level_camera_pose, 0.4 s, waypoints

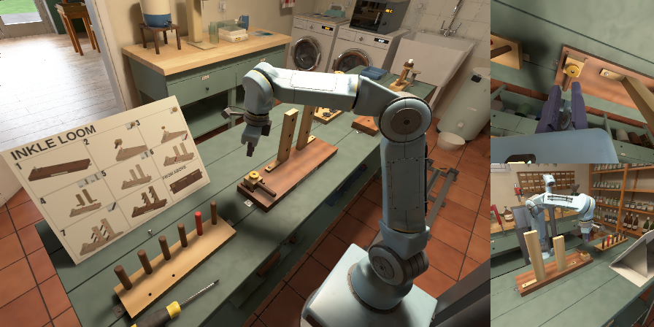R 39 437 586, -7 100 -6, 23 8 97, 17. Camera 601, 3 65 76, 100 -5 0
R510609397493600494523508597017

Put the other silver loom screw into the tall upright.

R487608382482597485491514599032
